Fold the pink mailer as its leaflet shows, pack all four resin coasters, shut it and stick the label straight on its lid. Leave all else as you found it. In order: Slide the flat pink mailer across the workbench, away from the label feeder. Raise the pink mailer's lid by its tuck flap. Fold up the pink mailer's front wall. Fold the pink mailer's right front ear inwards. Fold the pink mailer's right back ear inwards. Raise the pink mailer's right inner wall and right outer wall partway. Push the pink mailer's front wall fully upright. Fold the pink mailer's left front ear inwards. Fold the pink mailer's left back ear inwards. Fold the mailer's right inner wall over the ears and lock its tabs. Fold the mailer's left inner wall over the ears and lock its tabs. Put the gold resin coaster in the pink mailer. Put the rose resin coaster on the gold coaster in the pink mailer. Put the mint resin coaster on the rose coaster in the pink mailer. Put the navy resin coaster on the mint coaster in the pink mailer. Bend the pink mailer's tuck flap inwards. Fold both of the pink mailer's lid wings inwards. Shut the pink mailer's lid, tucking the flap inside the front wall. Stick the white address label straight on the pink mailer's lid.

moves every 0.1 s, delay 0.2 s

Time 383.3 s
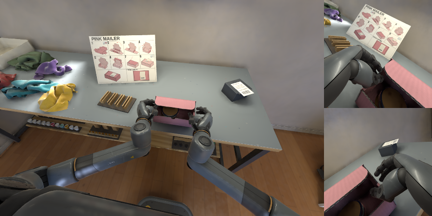C551 R538626346464547581590495543035t517523624i526577624m506572624r487541562e595614235 L490627359558547567574505433003t517461623i525440624m506443625r486457556e405610267 E510550

R530483494487486488500i500500501r500500502e543462499
R522473502484482485500e541456512 Lt500491497
R510467511482481484500i500499500e531456529
R498465517482481484500e520460542
R488468520482481484500e509465551
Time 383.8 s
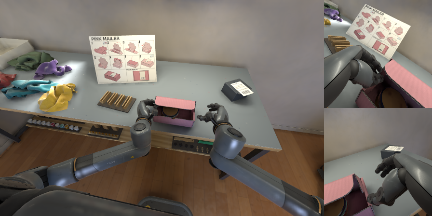C551 R549618343460570559576490564058t517510624i527584625m506584624r487540566e611599233 L490627359558547567574505432003t517461623i525440624m506443625r486457556e404610267 E510550

R481473520482481484500
R472483518482481484500
R465492516482481484500
R462499514482480484500
R461502513482481485500
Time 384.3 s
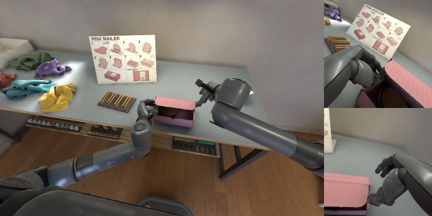C551 R540605351471594518545497589058t517509624i527584625m506584624r487540566e614581261 L490627359558547567574505432002t517461623i525440624m506443625r486457556e405610267 E510550

R461504513484482486500
R461504512487485488500
R463504511492491493500e464488530
R466506509
R480516505499500500500
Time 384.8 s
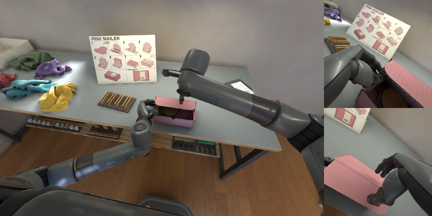C551 R519607356496599484516517597058t517509624i527584625m506584624r487540566e594573287 L490627359558547567574505432002t517461623i525440624m506444625r486457556e405610267 E510550

R494526502499500501500
R501521502502500501500
R501512502505500500500
R501508502506500499500 Lt499492497i500503500
R501507503505500499500t500502500 Lt499494498i500502500m500505498
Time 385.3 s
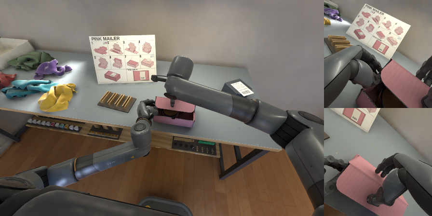C551 R512615359497599483515517597059t517508624i527584625m506584624r487540566e586575292 L490627359558547566574505432002t517461623i525440624m506444625r486457556e405610267 E510550

R501505502
Rt500503500
R501502501
hold
Rt500504500
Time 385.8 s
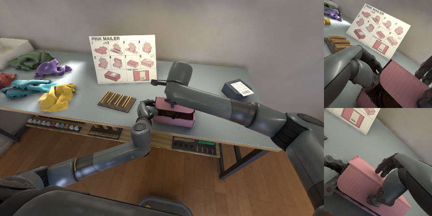C551 R512617360498599488515512598059t517508623i527584625m506584624r487540566e586576291 L490627359558547566573505432003t516461623i525440625m506444625r486457556e405610267 E510550

Lt500495498m500504498
L500500501t500498500i500501500m500501500
Rt500504500 Lt500501500i500499500m500499500e502504494
Rt500505500 Lt500501500i500498500m500498500e504506491
L499500500t500501500i500498500m500497500
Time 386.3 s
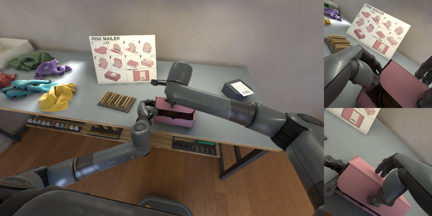C551 R512617360498599488515512598059t517508623i527584625m506584624r487540566e586576291 L490627360558547566573505432004t516462624i525440625m506444625r486457556e405610267 E510550

L498500501t500502500i500497500m500497500e501502495
L497501500t500507500i501495500m500494500r500501502
L494502495t501511499i501493500m500492500r500501505
Rt501505500 L492502491t501511499i500496500r500501505
L491502488t500505500i500499500r500501505e494500483
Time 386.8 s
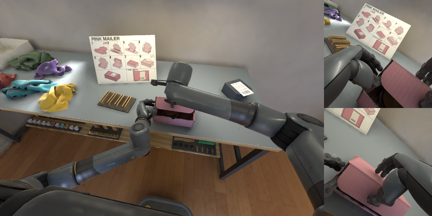C551 R512617360498599488515512598058t517509623i527584625m506584624r487540566e586576291 L489628359558547566573504432015t516468624i525435625m506438625r487458558e406612264 E510550

L489503489500501500500t500501500i500501500r500501505e495501477
L478502492500506500500r500501504e482491475
L468501498499512501500t500499500r500501503e470479475
L470502513498520503500t500499500e470474488
L480503529498526504500e472468514
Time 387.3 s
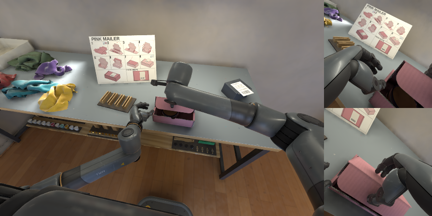C551 R512617360498599488515512598058t517509623i527584625m506584624r487540566e586576291 L480628354562548562569505428025t517474623i525432625m506433625r487459565e400610254 E510550

Rt500505501 L493504540498529504500
L502504546498529505500
L506504547497527505500
L507503547497526504500
L506502547498527504500
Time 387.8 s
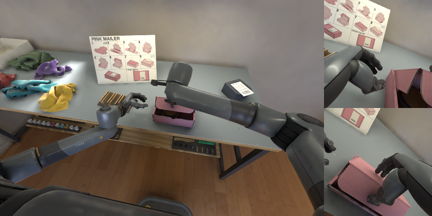C551 R512617360498599488515512598058t517510624i527584625m506584624r487540566e587576291 L476631370581554524525505403024t517474623i525433625m506433625r487460566e388593265 E510550

L506502546499527505500e530468563
L507502541499524505500e540479556
Rt501504499 L511504534498521505500e546485548
L514501530499519504500e553491543
L522503525500512503500
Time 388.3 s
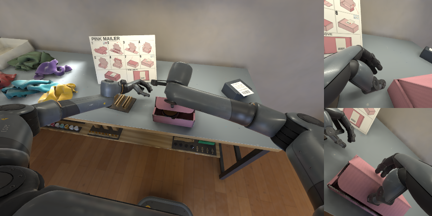C551 R512617360498599488515512598057t517510624i527584625m506584624r487540566e587576291 L481634390578559481476502403024t517474623i525433625m506433625r487460566e400576299 E510550

Rt501503500 L530506520500504502500
Rt500503500 L535510509
Rt500502500 L537510500
L537511494
L538510491
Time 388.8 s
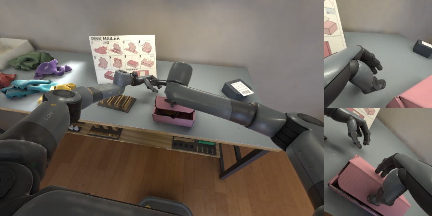C551 R512617360498599488515512598057t517511623i527584625m506584624r487540566e586576291 L496638399573561469461499408024t517474623i525433625m506433625r487460566e424576314 E510550

Rt500502500 L537508487
L533506482
Rt500502500 L520503481
L505501484
Rt499501500 L498500491
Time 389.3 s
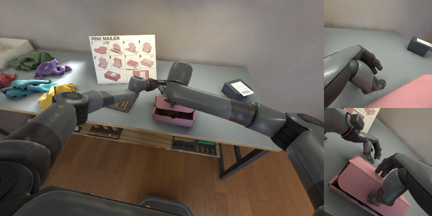C551 R512617360498599488515512598057t517510623i527584625m506584624r487540566e586576291 L515641392573561469462499408024t517474623i525433625m506433625r487460566e429579314 E510550

hold
Rt500502501
L500501499t500503501
Ri500497500m500498500 Lt500504501
R503502502499501500500t501500500i499495500m500492500
R505504503498502501500t500499499i499495500m500495500
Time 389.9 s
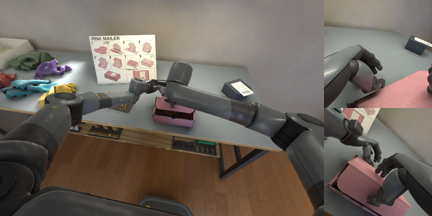C551 R512617360498599488515512598059t516508624i527584625m506584624r487540566e586576291 L515641388573561470462500408022t517471623i525433625m506433625r487460566e425579313 E510550

R505506505500502500500t500499499i500495500m500495500 Lt500504501
R504508506503501499500t499501500i500495500m500496500
R503508507504500499500t499506501i500499500m500499500 Lt500504500
R503507506504500499500t499511501i500499500m500499500r500500499 Lt500504500
R503509501509500498500r500500498 Lt500505500
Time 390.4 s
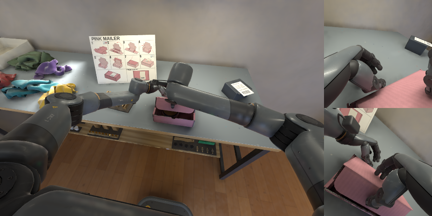C551 R514619362498599489517511598057t518502623i526576625m506576624r487540566e586577291 L515641388573561470462500408023t517473624i525433625m506433625r487460566e425579313 E510550

R502511495516500497500
R501511491518500497500t500510500i500499500m500499500r500500498e511509489
R499511490517500497500t500507500 Lt500505500
R499512489517500497500t501505500m500497499
R499512488518500497500
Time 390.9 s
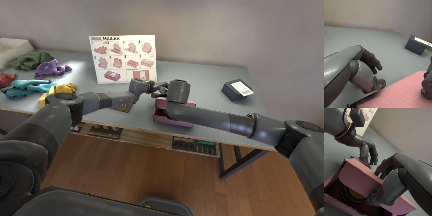C551 R514623361502599511517488598051t517509624i526576625m506577625r487540564e589580288 L515642388573561470462500408024t517473624i525433625m506433625r487460566e425579313 E510550

R498512486519500497500t501506500i500496500m500494499
R498512485520500497500e501513491
R498509489513500498500 L500500499
R499505495505500499500 Lt500501501
Lt500499501
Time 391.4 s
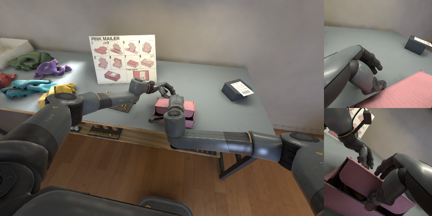C551 R513628356508590544515456588049t517510624i526576625m506576625r487540564e591587282 L515642388573561470462500408027t517477623i525433625m506433625r487460566e425579313 E510550

Lt500498500
Rt500505499m500496499 Lt500497500
R499502494497500501500t500502500i500499500m500499500
R498503488495499501500t500499500i500501500m500501500 Lt500498500
R499504488489499502500t500499500i500501500
R500504493482500503500t500498500i500501500m500501500
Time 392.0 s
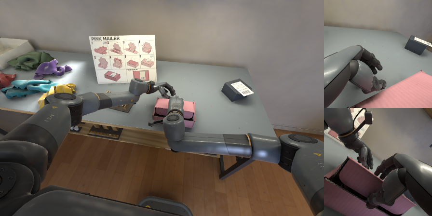C551 R513629355508589544515455588050t517510623i526576625m506577625r487540564e591588282 L515642388573561470462500408025t517475624i525433625m506433625r487460566e425579313 E510550

R500506496480501504500t500497500i500501500e500494504
R500505498481500504500m500499499
R500505499482500503500t501500500
R500505499485500502500t500502500
R500506499489500502500m500497500
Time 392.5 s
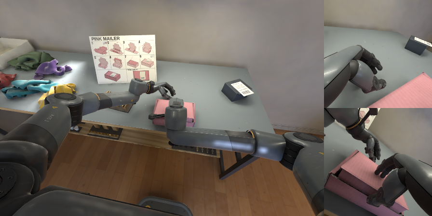C551 R512631350503598518516482597057t517507624i526579625m506582625r487540563e592586282 L515642388573561470462500408024t517474624i525433625m506433625r487460566e425579313 E510550

R500506500493500501500t500502500
R500505500
R500503499499500500500i500497499m500501500
Ri500496499
hold
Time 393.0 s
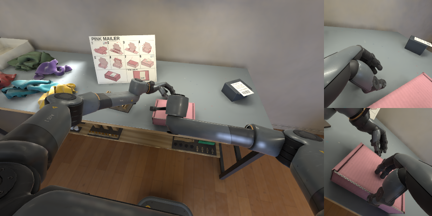C551 R512633350500600501516499599055t517509624i527582625m506579624r487540563e590585284 L515642388573561470462500408024t517474624i525433625m506433625r487460566e425579313 E510550

R500500500t500503500m500498500r500500503 L500500501t500497500i500503500m500503500
R500490500t500508500i500495500m500492500 L497498507t500494500i499506500m500505500
R501479501t500512500m500490500 L493496514501501500500m500505500
R510476504t500511500i500496500m500496500 L490494512504505503500t500491498i500505499m500504499
R521480507t500504500i500496500m500497500e516486497 L489493505507510505500t500498500i500502500m500502500
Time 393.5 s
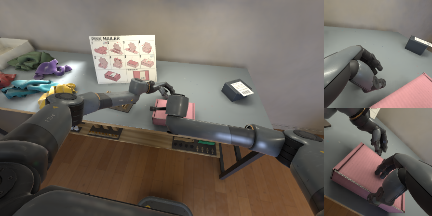C551 R512632349500600500516500599049t517512624i526577624m506577624r487540566e590585284 L514641389573561470462500408019t517471624i525435625m506436625r487460566e426579313 E510550

R535478511502499500500t500503500 L485490501512516508500
R546476513505497500500t500499500i500501501m500500501 L481487500515521511500
R554483512508494499500t500508498i500498500m500497499r500500499 L479484497517523513500t500501500
R558492510511493499500t500501500i500499500m500499500r500500501e541485462 L481483494517523512500
R560500509513492499500t500505499i500497499m500497499r500499500e538486456 L483483489517524512500e490474504
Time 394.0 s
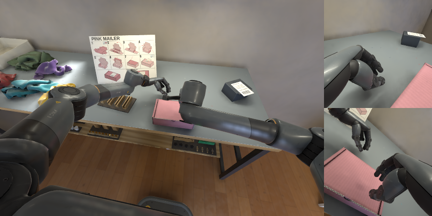C551 R526620354500600504514496599034t517521624i526573624m506571624r487540566e601578279 L506638392558574466441509420011t517467624i525439625m506439625r487460566e429574316 E510550

R560505508513492498500t501512498i499493499m500493499r500500498e532489454 L486482484517524512500
R559507508513492498500t500501500i500500501m500500501r500501500e526488456 L489482481516523512500
R559508508513492499500t499495501i500501501m500503501r500500501 L492483478516523512500
R560508508512492499500 L493483477517524513500
R560507508512492499500 L494484477516524512500
